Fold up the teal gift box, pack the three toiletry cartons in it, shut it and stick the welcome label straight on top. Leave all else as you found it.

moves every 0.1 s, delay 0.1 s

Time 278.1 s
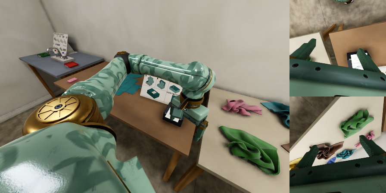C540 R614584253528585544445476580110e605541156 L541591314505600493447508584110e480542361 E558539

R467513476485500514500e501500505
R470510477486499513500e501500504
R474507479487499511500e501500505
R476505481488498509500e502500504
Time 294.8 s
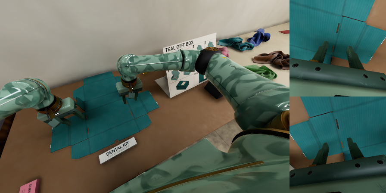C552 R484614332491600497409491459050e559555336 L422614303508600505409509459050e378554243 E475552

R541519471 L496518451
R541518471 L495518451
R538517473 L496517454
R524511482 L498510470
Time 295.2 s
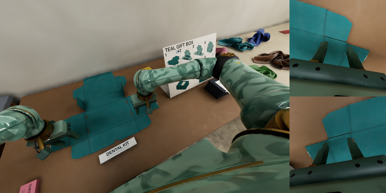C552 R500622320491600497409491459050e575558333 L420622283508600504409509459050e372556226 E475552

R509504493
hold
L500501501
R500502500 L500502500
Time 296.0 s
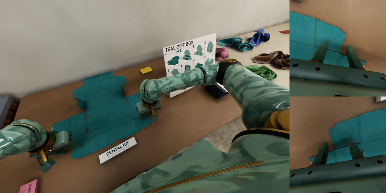C552 R504631317492600496409491459050e580563330 L420631279508600503409509459050e372559220 E475552

R496506498 L505506502
R493503496 L507502503
R491503495 L509502504
R490503495 L509502504
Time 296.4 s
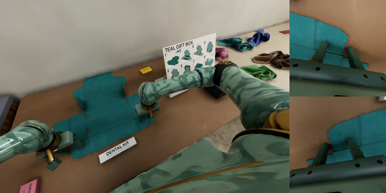C552 R502632317493600497409493459052e577565330 L421633280507600503409507459052e373562223 E475552

R493501497 L506500503
R495498498 L504497502
R497493499 L503492502
R497487498 L503487501
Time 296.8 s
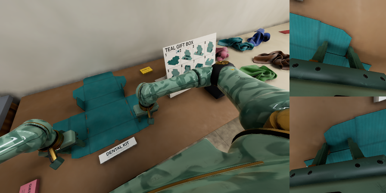C552 R501632316493600497409493459052e575565331 L423632280507600503409507459052e374562224 E475552

R495482497 L506482502
R492479496 L508478503
R487475494 L513475506
R482474491 L519474508
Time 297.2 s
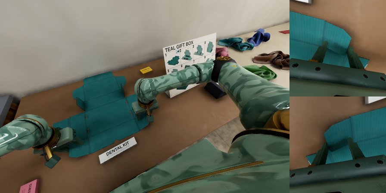C552 R499625316493600497409492459052e574562332 L424625281506600503409507459052e373559225 E475552

R475476488 L526477511
R469481486 L531482514501500497500
R464489483498500504500 L536489516502500495500
R462498483497500508500 L537498517503500492500
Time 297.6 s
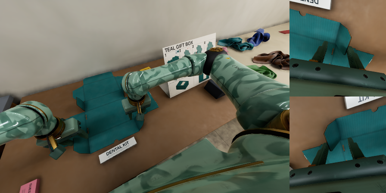C552 R489615312494600497409493459052e564555336 L434615286506600504409507458052e374555235 E475552

R464509484495500512500e488526494 L536508516505500488500
R468519486493500515480 L531517514507500484480
R480530491492500517500 L520528509508500483500
R490534496492500517500 L510532505508500484500
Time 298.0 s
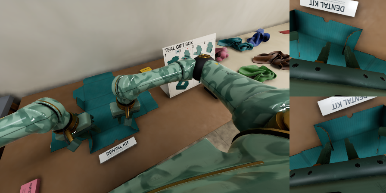C552 R476617305479597490411476460030e556561335 L448617292522597510412525460030e379559242 E475552

R495524497494500514500 L505523503507500487500
R497518497497500510500 L504517501505500491500
R497512498 L502512501503500495500
R498508499499500502500 L502508501
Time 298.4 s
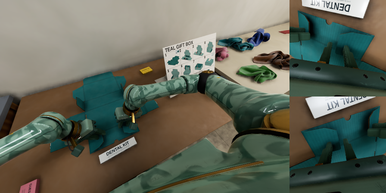C552 R474627304463591483417459462030e565574329 L450627293538591517417541462030e379570232 E475552

hold
R501497500500500500500 L500497500500500501500
R503483501503500495500 L497482498498500505500
R506468503505500490500 L494468496495500510500
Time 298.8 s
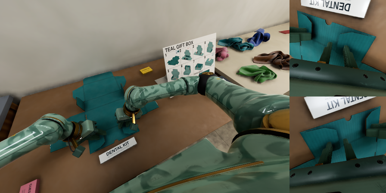C552 R474627304463591483417459462030e565575328 L451627293537591517417541462030e379571232 E475552

R511459505506500487500 L490460494493500513500
R515460511507500485520 L484460495493500514520
R515470528506500486500 L469470507493500514500
R514483546505500488500 L455484519494500512500
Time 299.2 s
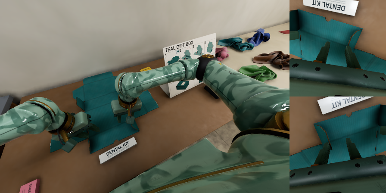C552 R478612308480598492411479459051e559561334 L445611292520598510411522460051e377559239 E475552

R520496554504500491500 L447497520495500509500
R527505552503500493500 L444505513497500506500
R535512545 L443512503
R539517539 L444518496
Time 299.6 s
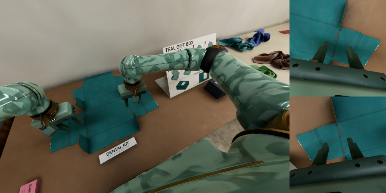C553 R488611329492600496409491459050e563553336 L423611299509600504410510458050e376552239 E475552

R541521536e538514490 L445521492500500501500
R541522536 L445521492
R542521536 L445521492
R539519534 L449519492
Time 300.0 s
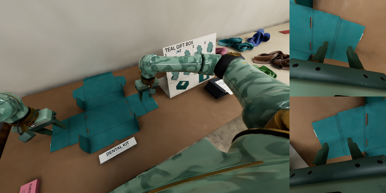C552 R504620345492600496409491459050e578558332 L399620296509600503409509459050e372555227 E475552

R525512522 L467512495
L488504498501500501500
hold
hold
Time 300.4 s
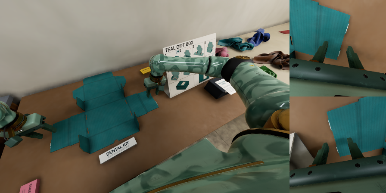C552 R513624352492600496409491459050e585559329 L388624295508600504409509459050e372556222 E475552

hold
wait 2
R499499499 L501499500
hold
hold
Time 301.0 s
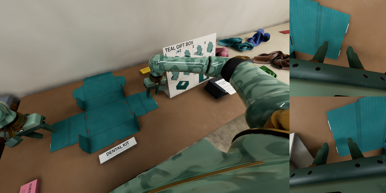C552 R513624352492600497409491459050e585559329 L388624295508600504409509459050e372556222 E475552

hold
R499514499 L500514500
R497526499 L501526500
R497525499 L501525500
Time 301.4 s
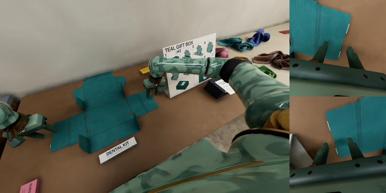C552 R512628352492600497409491459050e584560330 L388628295508600504409509459050e372557222 E475552

R497514499500499500500 L502514501
R496506498 L505506502
R493503496 L507502503
R491503495 L509502504
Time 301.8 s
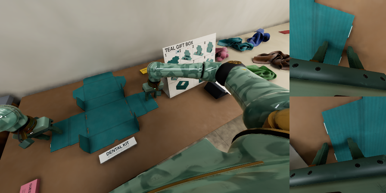C552 R511633352493600497409492458052e582564329 L389633296508600504409509459051e373560224 E475552

R490502495 L509501504
R491500496 L507499503
R494497497 L504496502
R496492498 L503492502
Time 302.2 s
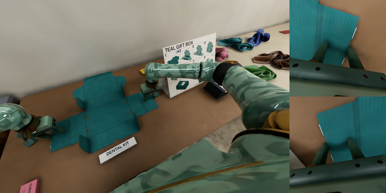C552 R509633351494600497409493459052e580564330 L392633296507600503409508459052e373561225 E475552

R497487498 L504487502
R495482497 L506482502
R492479495 L508479503
R486476493 L514476506
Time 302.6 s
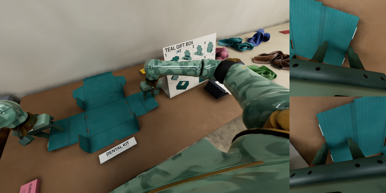C552 R508627350493600497409493458052e580562330 L392627297507600504409508459052e373559225 E475552

R480475490 L519475509
R473476487 L527476512
R471480486499500502500 L530480513
R482485491 L518485508
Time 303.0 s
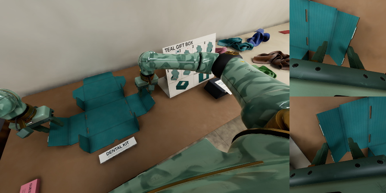C552 R501617347494600497409494459052e576557333 L399617301506600504409507458052e373555229 E475552

R501492500 L498492499
R521502509 L479502490
R532514513 L470514484
R528528512 L473528486
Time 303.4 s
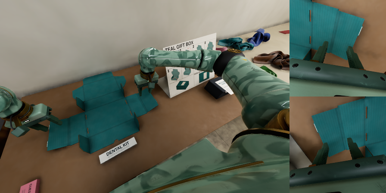C552 R504615348493600496409492458050e577555333 L397615299508600504409508459050e372554228 E475552

R517535508500500499500 L483535492
R504532501502500495500 L496532499498500504500
R493522496504500492500 L507521503496500508500
R485503493504500494500 L516503506497500507500
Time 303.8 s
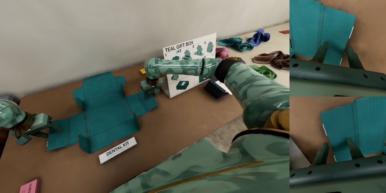C552 R509628350497600498409496458050e581561330 L392628297505600502409505459050e373558225 E475552

R480487491 L521487509
R474478487 L527479512
R471481486499500502460 L530481513500500498460
R481489492499500501460 L518489509500500498460
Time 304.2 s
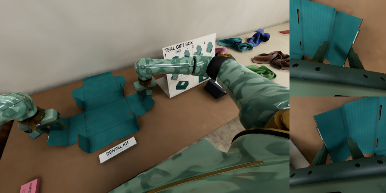C552 R501623347501600501409502458051e572559334 L399623300499600500409499458051e374558232 E475552

R493494496499500501460 L509496503501500498460
R499498498500500501460
R499499499500500501460
R499500499500500500481
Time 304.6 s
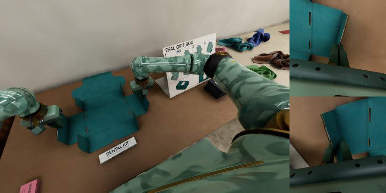C552 R498621346500600500409501459009e569558334 L402620302500600500409500459002e375556234 E475552

hold
hold
L499502499499500501500
hold
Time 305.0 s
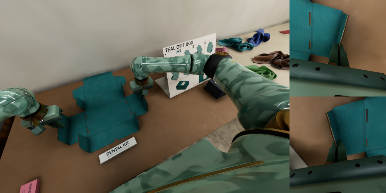C552 R497621345499600500409499458003e569558334 L402621302501600501409501459002e375557234 E475552

hold
R501496501 L500498499
R500491501 L502493500
R497480499 L504481501
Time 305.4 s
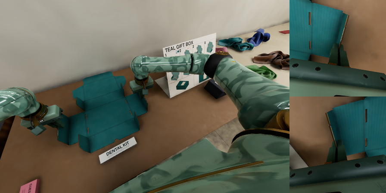C552 R497620345500600500409500458002e569558334 L403620301500600501409501459002e375556234 E475552

R493471496 L508471503
R485466493 L516465507
R477466489 L524466510
R470470486 L530471513
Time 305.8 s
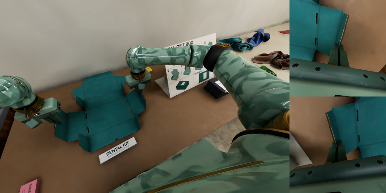C552 R494609344502600501409502458002e566551336 L407608304499600500409499458002e375551237 E475552

R467477485 L533478515500500498500
R468486485 L533486514
R473493488 L528492512
R484497492500501502500 L517497507
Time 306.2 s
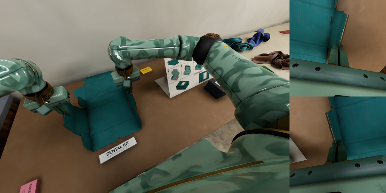C552 R481601338502600500409502458002e554545337 L419601309499600500409499458002e379546247 E475552

R494498497500501502540 L507499502500500499540
R499499499500501502540 L502501500500500499540
R500499500500501501540 L500501500500500499537
R500499500500500500516 L500500499
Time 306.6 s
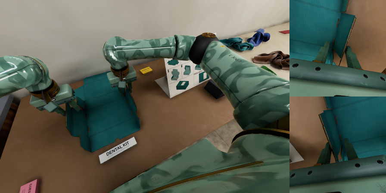C552 R478600336500600500409501458044e551544337 L422600310499600500409499458050e381545251 E475552

R500499500500500500500 L500499499
hold
hold
hold
hold
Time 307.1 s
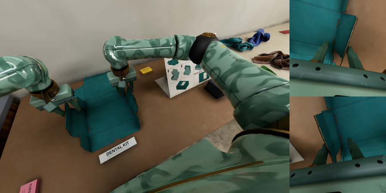C552 R478600337501600500409501459051e551544337 L422600310500600500409500458050e381545250 E475552

hold
L500500499
L499500499
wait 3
R505481501 L496480497
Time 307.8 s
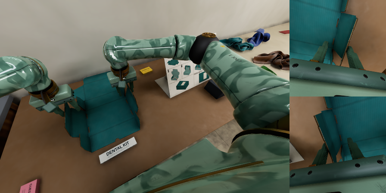C552 R478600337501600500409501459051e551544337 L422600310500600500409500458050e381545250 E475552

R509465501500500500460 L494465496500503500540
R512472490500500501460e512484501 L503479500501515500540
R513495477500500500460e511498501 L514509505500528500540
R512508471 L520525510500535500515
